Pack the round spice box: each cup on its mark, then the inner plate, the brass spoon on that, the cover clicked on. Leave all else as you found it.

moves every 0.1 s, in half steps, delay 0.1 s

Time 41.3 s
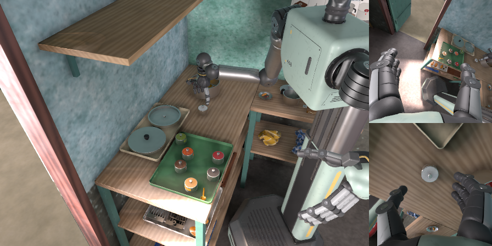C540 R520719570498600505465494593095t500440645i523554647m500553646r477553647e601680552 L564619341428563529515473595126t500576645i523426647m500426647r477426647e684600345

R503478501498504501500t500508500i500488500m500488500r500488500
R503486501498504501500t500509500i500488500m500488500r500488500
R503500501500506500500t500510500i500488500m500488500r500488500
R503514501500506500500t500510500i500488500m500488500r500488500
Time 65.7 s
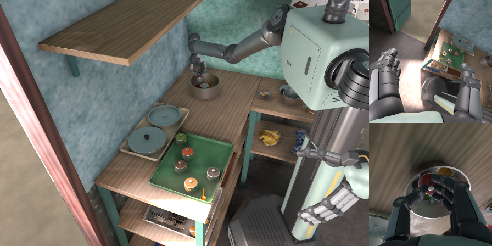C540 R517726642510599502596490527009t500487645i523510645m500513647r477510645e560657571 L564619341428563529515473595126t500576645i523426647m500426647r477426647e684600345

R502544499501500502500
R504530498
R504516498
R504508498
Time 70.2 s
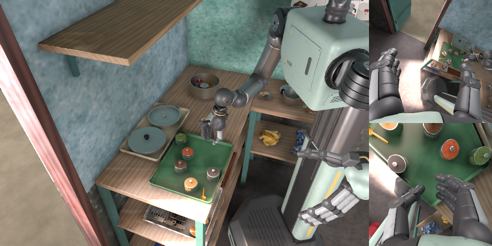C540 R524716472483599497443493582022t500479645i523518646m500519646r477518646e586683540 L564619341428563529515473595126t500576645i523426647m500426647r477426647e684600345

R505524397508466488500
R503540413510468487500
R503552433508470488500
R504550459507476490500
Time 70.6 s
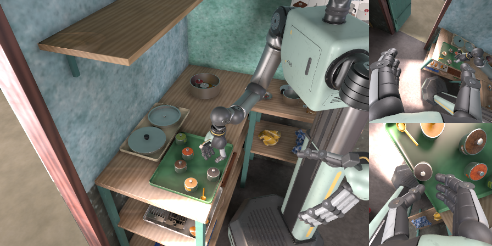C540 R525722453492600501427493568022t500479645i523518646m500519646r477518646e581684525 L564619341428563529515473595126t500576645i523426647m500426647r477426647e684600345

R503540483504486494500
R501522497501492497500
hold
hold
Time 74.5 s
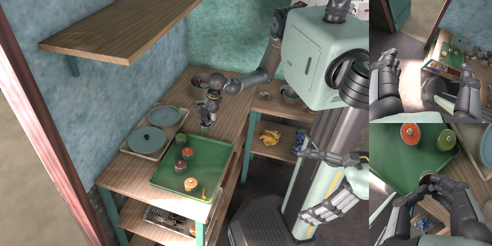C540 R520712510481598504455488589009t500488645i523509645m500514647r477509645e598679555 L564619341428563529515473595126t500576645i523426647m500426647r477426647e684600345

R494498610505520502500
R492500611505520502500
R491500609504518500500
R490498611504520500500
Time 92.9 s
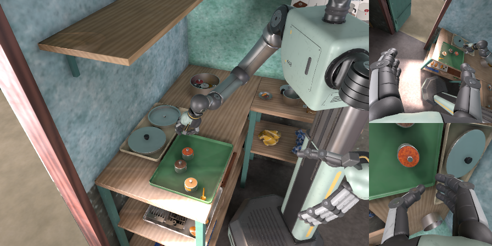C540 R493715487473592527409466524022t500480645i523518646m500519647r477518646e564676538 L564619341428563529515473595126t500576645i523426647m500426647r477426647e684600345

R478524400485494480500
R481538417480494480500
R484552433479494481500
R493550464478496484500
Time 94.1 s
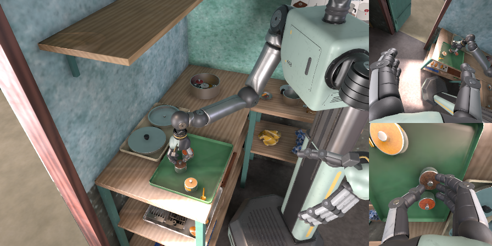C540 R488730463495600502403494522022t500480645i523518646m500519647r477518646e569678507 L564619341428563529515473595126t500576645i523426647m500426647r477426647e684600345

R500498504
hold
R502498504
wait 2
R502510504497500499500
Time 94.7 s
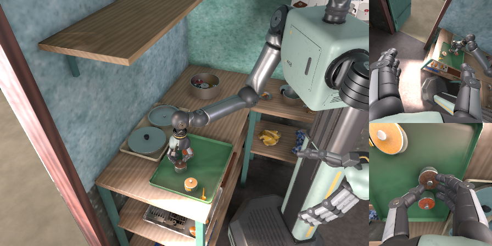C540 R488730463494600502403494522022t500480645i523518646m500519647r477518646e569678507 L564619341428563529515473595126t500576645i523426647m500426647r477426647e684600345

R504520505t500502500i500499501m500498500r500499501
R503524503t500505500i500496501m500495500r500496501
R503520501t500505500i500496500
R501512502t500505500i500494500m500495500r500494500
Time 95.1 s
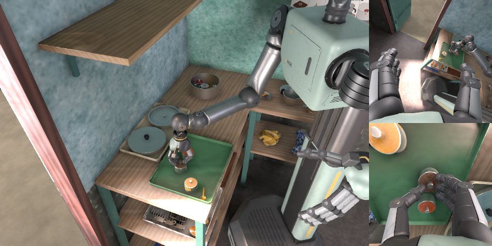C540 R488734463495600501403495522017t500482645i523517647m500517647r477517647e570679506 L564619341428563529515473595126t500576645i523426647m500426647r477426647e684600345

R503506503t500505500i500494500m500495500r500494500
Rt500505500m500495500r500495499
R501500502t500503499i500499499m500498499r500498499
Rt500505497i500499498m500496498r500498498
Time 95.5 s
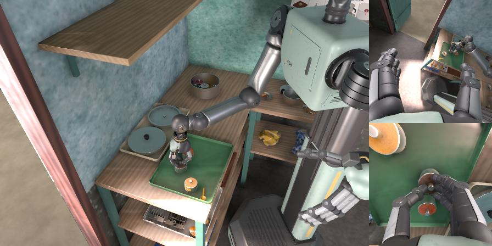C540 R488735463495600501403495522010t500486645i523511647m500514647r477510647e570679506 L564619341428563529515473595126t500576645i523426647m500426647r477426647e684600345

Rt500506497r500498499
Rt500507497i500498499m500494498r500497499
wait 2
R502496504
R502492504
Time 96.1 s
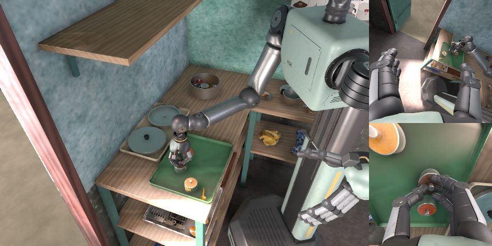C540 R488735463495600501403495522009t500487644i523509645m500514647r477507645e570679506 L564619341428563529515473595126t500576645i523426647m500426647r477426647e684600345

R503474501m500493498
R503452503500504500500
R504428514498516505500
R510416528497528508500
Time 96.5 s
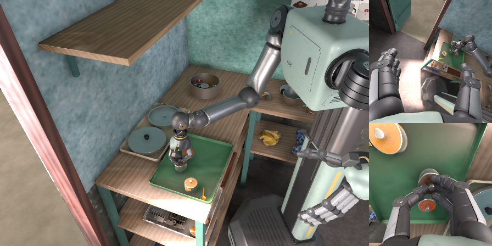C540 R488730463495600501403495524009t500488644i523509645m500515647r477507645e569679507 L564619341428563529515473595126t500576645i523426647m500426647r477426647e684600345

R519420557495536509500
R527440580495536509500
R532464597497536508500
R535482605496538506500
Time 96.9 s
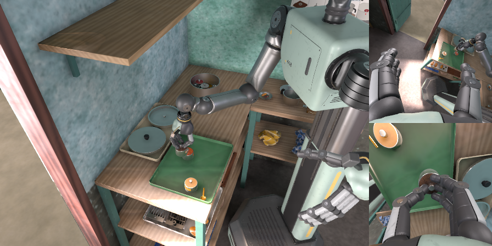C540 R492713477487599500414489549009t500488644i523509645m500515647r477507645e574682524 L564619341428563529515473595126t500576645i523426647m500426647r477426647e684600345

R534492607496538506500
R533496604499536507500
R533498605499536507500
R535500609499538507500e551496565
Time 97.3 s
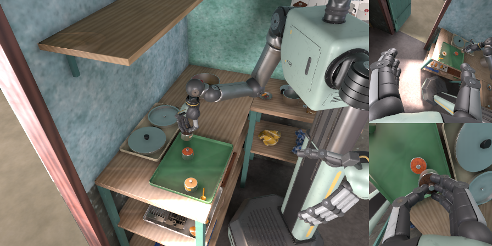C540 R499712499482598501431486571009t500488644i523509645m500515647r477507645e586683538 L564619341428563529515473595126t500576645i523426647m500426647r477426647e684600345

R535500609500538504500
R532498608502538504500t500504499m500492497
R532498608501538502500
R534498607501538502500
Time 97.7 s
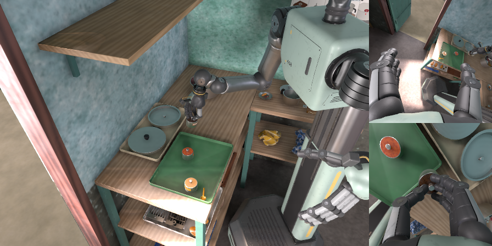C540 R506712523480598506455485588009t500488644i523509645m500515647r477507645e597681549 L564619341428563529515473595126t500576645i523426647m500426647r477426647e684600345

R534500607503538501500
R533498610502538499500
R532498606501538497500
R533498610501538497500
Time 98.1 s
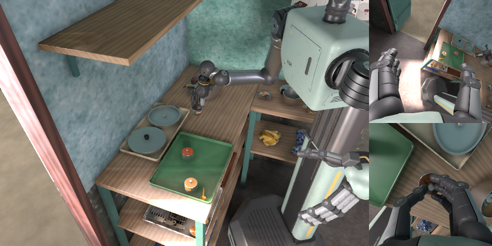C540 R512712543481598511478485596009t500488645i523509645m500515647r477507645e603680553 L564619341428563529515473595126t500576645i523426647m500426647r477426647e684600345

R532500606501538497500
R533500610500538496500
R531498609498538495500
R531498609498538495500
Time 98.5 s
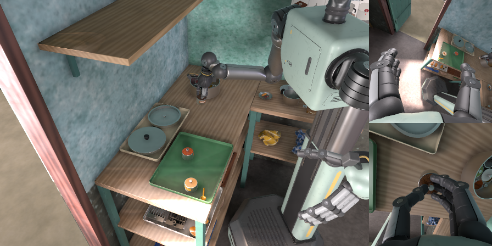C540 R519712567488598515506486599009t500488645i523509645m500515647r477507645e608678556 L564619341428563529515473595126t500576645i523426647m500426647r477426647e684600345

R532498606497538493500e491490524
R532498606497538493500e486488528
R531498609497538493500e481488526
R532498606495536493500
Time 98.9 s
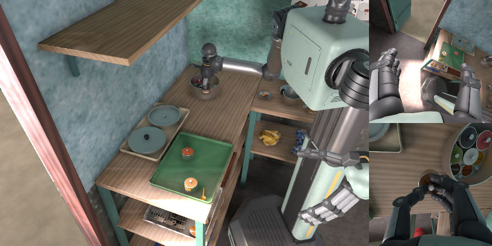C540 R526712590497599514533488594009t500488645i523509645m500515647r477507645e606677560 L564619341428563529515473595126t500576645i523426647m500426647r477426647e684600345

R528500599495534493500
R525504587496530495500e470494511
R520510565497524497500
R513514540498516496500
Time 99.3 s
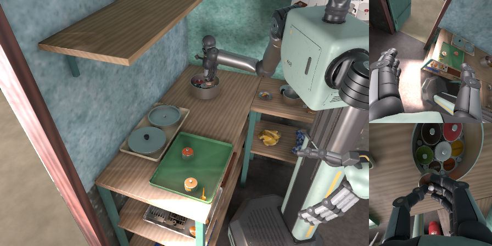C540 R532713611504600509555490583009t500488645i523509645m500514647r477507645e600675563 L564619341428563529515473595126t500576645i523426647m500426647r477426647e684600345

R506510519501508497500
Ri500499500m500491497
hold
R502498499
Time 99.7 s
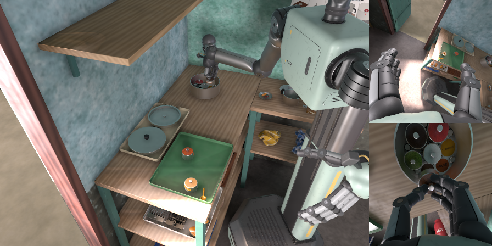C540 R534715616506600508561490578009t500488645i523509645m500514647r477507645e597675564 L564619341428563529515473595126t500576645i523426647m500426647r477426647e684600345

hold
hold
hold
hold
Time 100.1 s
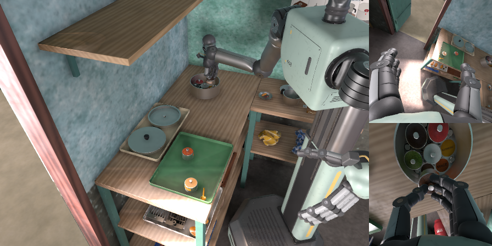C540 R534715616506599508561490578009t500487645i523508645m500514647r477507645e597675564 L564619341428563529515473595126t500576645i523426647m500426647r477426647e684600345

R501500497
hold
R502498499
hold
hold
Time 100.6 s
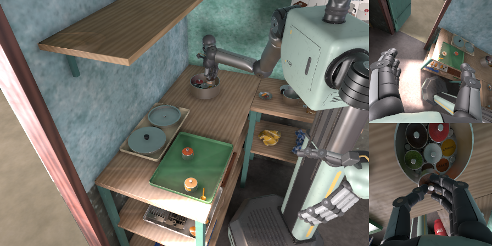C540 R534715616506599508561490578009t500487645i523508645m500514647r477507645e597675563 L564619341428563529515473595126t500576645i523426647m500426647r477426647e684600345

R503512501
R505528502498502501500
R504546500
R503556501
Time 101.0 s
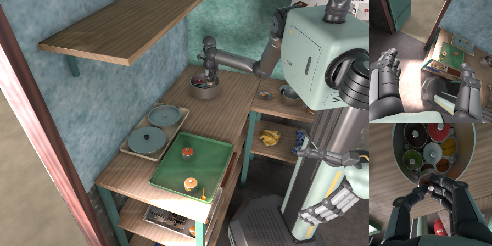C540 R535719616506600507562491578009t500487645i523508645m500514647r477507645e596677560 L564619341428563529515473595126t500576645i523426647m500426647r477426647e684600345

R502558499
R500554500
R500546500
R501532502
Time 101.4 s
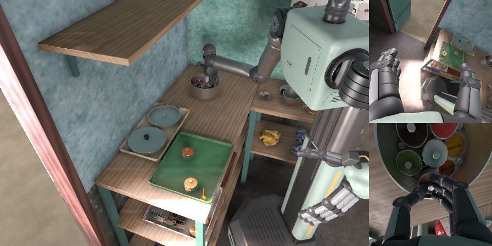C540 R535732616506600507562491578009t500487645i523508645m500514647r477507645e590679553 L564619341428563529515473595126t500576645i523426647m500426647r477426647e684600345

R501518502
R501510502
hold
hold
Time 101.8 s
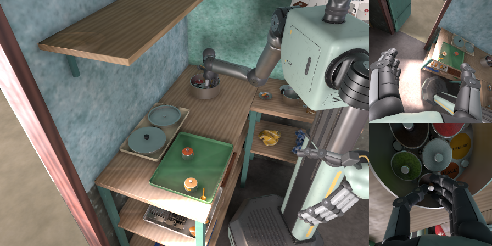C540 R534736616506600507562491578009t500488645i523508645m500514647r477507645e589680551 L564619341428563529515473595126t500576645i523426647m500426647r477426647e684600345

hold
Rt500503499m500493497
Rt500501500m500498499
R502498499t500499500m500501500
R503492501i500501500r500501500
R501476502t500499500i500502500r500502500
R500456500t500499500m500501500
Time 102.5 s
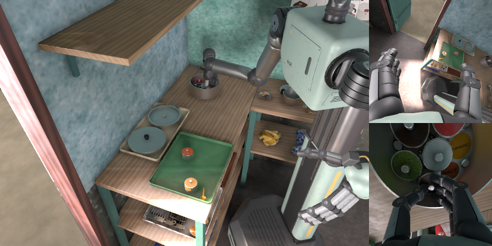C540 R534735616506600507562491578011t500486645i523508645m500516647r477507645e590679552 L564619341428563529515473595126t500576645i523426647m500426647r477426647e684600345

R501436497503494503500t500496500i500505501m500503500r500506501
R500424489506488504500t500493500i500508501m500505500r500509501
R494430467510480507500i500508501m500503499r500509501
R488446444513472510500i500506501
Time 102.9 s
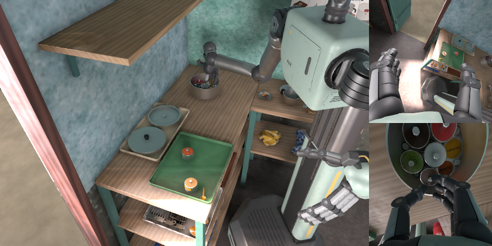C540 R534721615503599511557489581018t500483645i523514646m500519647r477514646e599678558 L564619341428563529515473595126t500576645i523426647m500426647r477426647e684600345

R481468423514468511500
R478488416514468511500
R477498414512468512500i500501500
R479500413511468510500i500501500r500501500
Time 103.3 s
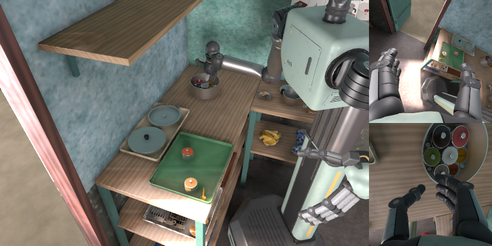C540 R530715601493598521540484590022t500480645i523518646m500519646r477518646e607680554 L564619341428563529515473595126t500576645i523426647m500426647r477426647e684600345

R478500411511466510500
R477502414511466510500
R476502410509466509500
R477500408506466508500
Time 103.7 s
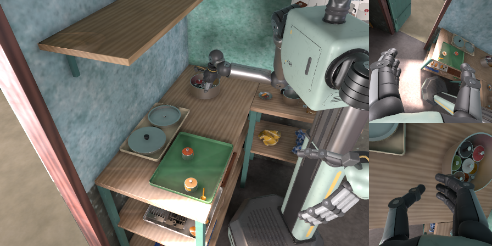C540 R524715579478594526516477596022t500480645i523519646m500519646r477519646e618681546 L564619341428563529515473595126t500576645i523426647m500426647r477426647e684600345

R475500408506466508500
R474502407503464507500
R473500405502462504500
R472500403501462502500
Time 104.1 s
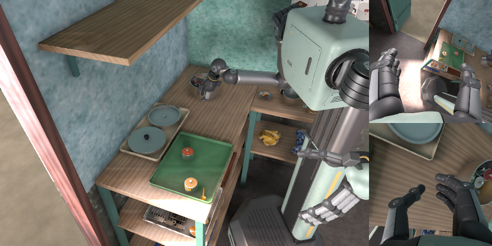C540 R519715561468592524495473596022t500480645i523519646m500519646r477519646e621681544 L564619341428563529515473595126t500576645i523426647m500426647r477426647e684600345

R474500407500464500500
R472500403499464498500
R471498406498464495500
R472500407499462492500
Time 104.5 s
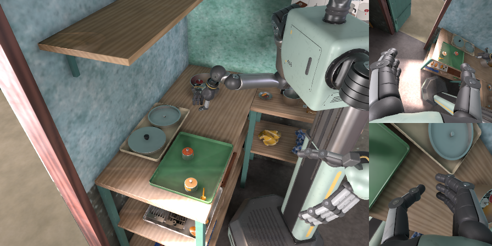C540 R513715540462591515469472591022t500480645i523519646m500519646r477519646e618681546 L564619341428563529515473595126t500576645i523426647m500426647r477426647e684600345

R472500407498462490500
R474500411499466487500e438510484
R474500411501466487500e433508482
R475502413501466487500e432508469
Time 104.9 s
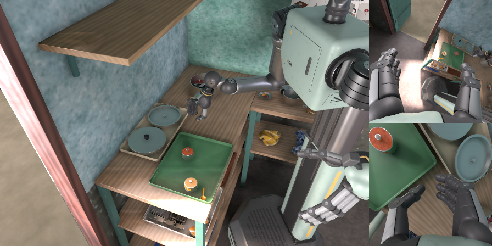C540 R507715520467594505444476579022t500480645i523519646m500519646r477519646e606683544 L564619341428563529515473595126t500576645i523426647m500426647r477426647e684600345

R475506413502466484500e434508455
R474510417503468481500
R475516419503468481500
R477524423503470483500
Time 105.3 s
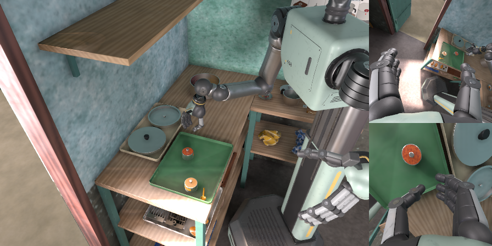C540 R501717500478597501423482562022t500480645i523519646m500519646r477519646e591684537 L564619341428563529515473595126t500576645i523426647m500426647r477426647e684600345

R482538434505470482500
R485548446505470482500
R491546469503478488500
R496538486500484491500
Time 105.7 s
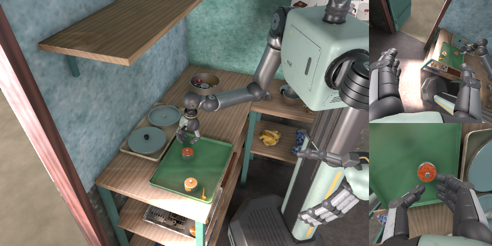C540 R497724485491600501410491542022t500480645i523519646m500519646r477519646e581684524 L564619341428563529515473595126t500576645i523426647m500426647r477426647e684600345

R501520497500492496500
R501506502
hold
hold
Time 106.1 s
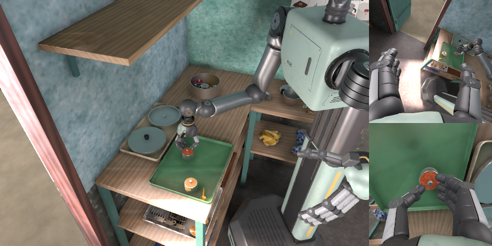C540 R496730483495600502406495535022t500480645i523519646m500519646r477519646e579683520 L564619341428563529515473595126t500576645i523426647m500426647r477426647e684600345

hold
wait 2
R502498505
hold
hold
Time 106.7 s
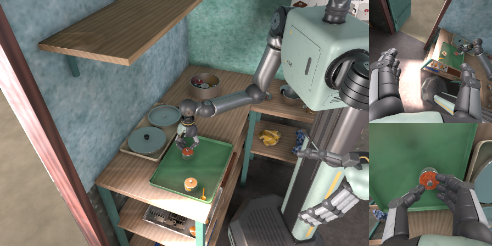C540 R496730483495600502407495535022t500480645i523519646m500519646r477519646e580683520 L564619341428563529515473595126t500576645i523426647m500426647r477426647e684600345

hold
R503510501500498500500
R503520503t500502500i500499500m500499500r500499500
R503522503t500505500i500495500m500495500r500496500
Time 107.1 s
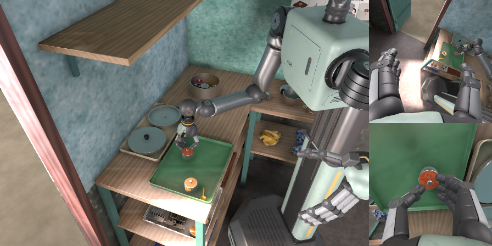C540 R496731483495600502406495535022t500480645i523519646m500519646r477519646e580683520 L564619341428563529515473595126t500576645i523426647m500426647r477426647e684600345

R502518504
R502512504t500505500i500495500m500495500r500496500
R501506502t500505500i500495500m500495500r500495500
R501502502t500505500i500495500m500495500
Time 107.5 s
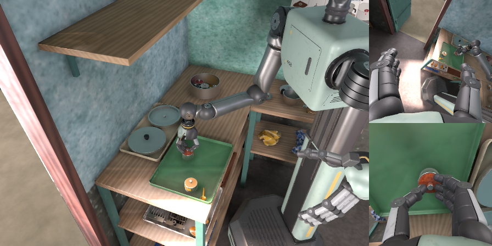C540 R497735484495600502406495534013t500484645i523514647m500515646r477516646e581684519 L564619341428563529515473595126t500576645i523426647m500426647r477426647e684600345

Rt500499500m500500501r500495500
Rt500502499i500500499m500498499r500500499
Rt500505497i500500499m500497498r500500499
Rt500508497i500499499m500496498r500499499
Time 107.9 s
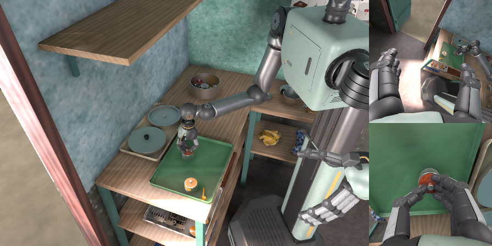C540 R496735484495600502406495534011t500485645i523510646m500514647r477511646e581684519 L564619341428563529515473595126t500576645i523426647m500426647r477426647e684600345

hold
Rt500505499r500499500
Rt500501500i500501500m500498500
R501496502t500498500m500499500r500501500
Rt500498500i500502500m500500499r500502500
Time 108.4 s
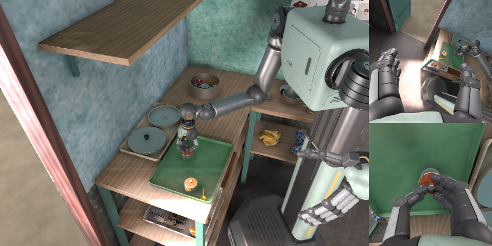C540 R496735484495600502406495534010t500487645i523510645m500515647r477511645e581684519 L564619341428563529515473595126t500576645i523426647m500426647r477426647e684600345

Rt500498500i500502500m500500499r500503500
R503500501t500498500i500502500m500501500r500503500
R502500499t500501500i500500501m500499500r500501501
Rt500503500i500498501m500499500r500498501
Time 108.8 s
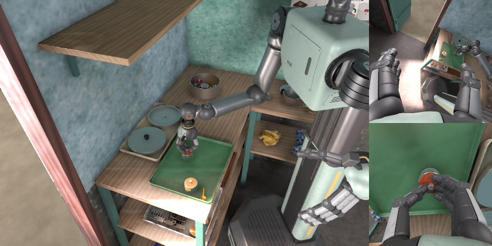C540 R496735484495600502406495535012t500485645i523512646m500515647r477513645e581684519 L564619341428563529515473595126t500576645i523426647m500426647r477426647e684600345

R501500502m500499500
R501502502t500499500i500501500r500501500
Rt500502499i500500499m500497499r500500499
Rt500505498i500499499m500495498r500499499
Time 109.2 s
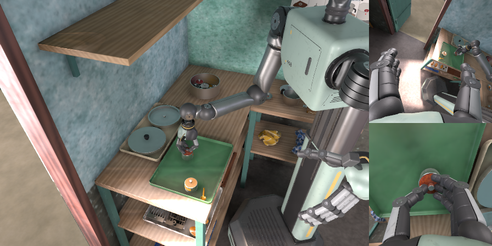C540 R496735483495600502406495534011t500487645i523510646m500516647r477512646e581684519 L564619341428563529515473595126t500576645i523426647m500426647r477426647e684600345

Ri500498499
Rt500504499m500496499
Rt500501499i500500501m500497499r500501500
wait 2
R503498501t500501500i500500499m500498499r500500501
R503496501t500501500m500501500r500499500
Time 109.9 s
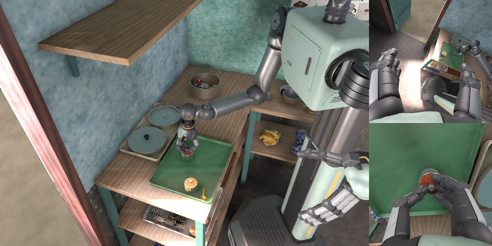C540 R496735483495600502406495534010t500487644i523510647m500515647r477512646e581684519 L564619341428563529515473595126t500576645i523426647m500426647r477426647e684600345

Rt500500501r500499500
R501496502t500499500i500501500m500501500r500500499
Ri500502500m500501500r500502500
R500498500t500501500i500501501m500498500r500500501
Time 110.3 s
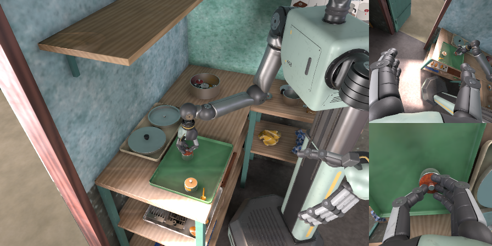C540 R496735483495600502406495535012t500486645i523510645m500517647r477512646e581684519 L564619341428563529515473595126t500576645i523426647m500426647r477426647e684600345

Rt500502500i500499501m500495500r500498501
R501500502r500497501
R501502502t500500501i500501500m500499499r500501500
Rt500503499i500500499m500499499r500500499
Rt500507497i500499499m500497498r500498499
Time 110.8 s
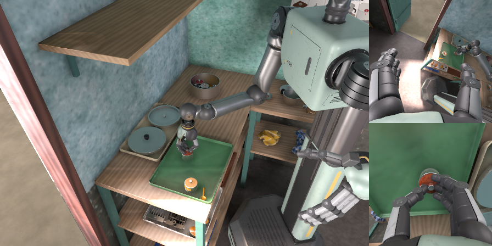C540 R496735483495600502406495534011t500486645i523511646m500515647r477511647e581684518 L564619341428563529515473595126t500576645i523426647m500426647r477426647e684600345

Ri500498499r500497499
Rt500507497i500497499m500495498
hold
Rt500505498
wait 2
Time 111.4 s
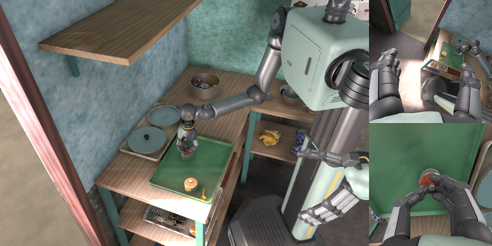C540 R496735483495600502406495534009t500489644i523508645m500516647r477509646e581684518 L564619341428563529515473595126t500576645i523426647m500426647r477426647e684600345

R502496504
R501492502
R501476502
R502456504501502502500
R506430513500506504500
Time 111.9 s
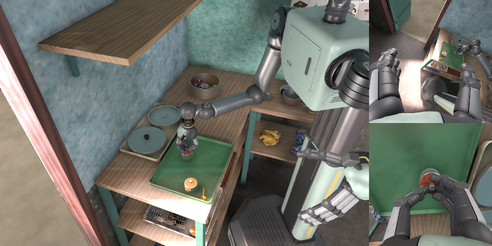C540 R496730483494600502407494535009t500489644i523508645m500516647r477509646e580683520 L564619341428563529515473595126t500576645i523426647m500426647r477426647e684600345

R511416526497512508500
R518420551495514509500
R525436576498516510500m500494498
R530458594500516509500
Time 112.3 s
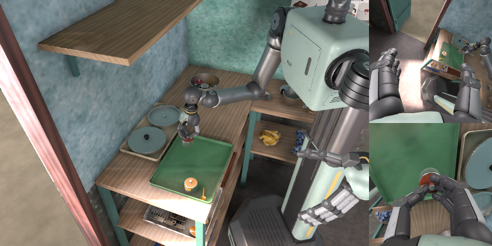C540 R499716491489599501410490543009t500489644i523508645m500516647r477509646e581683527 L564619341428563529515473595126t500576645i523426647m500426647r477426647e684600345

R534478601500516509500
R533490604500516509500
R533496604501516508500
R533498605503516507500
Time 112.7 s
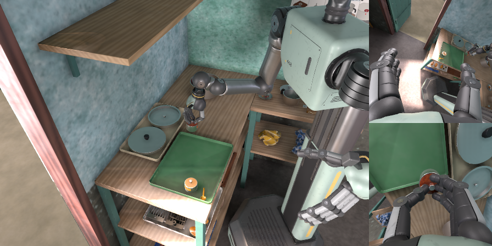C540 R505712512482598502417484553009t500489644i523508645m500516647r477509646e593684538 L564619341428563529515473595126t500576645i523426647m500426647r477426647e684600345

R533498604505516507500
R533498604504516505500
R533498605504516505500
R534500603505516502500e542494510
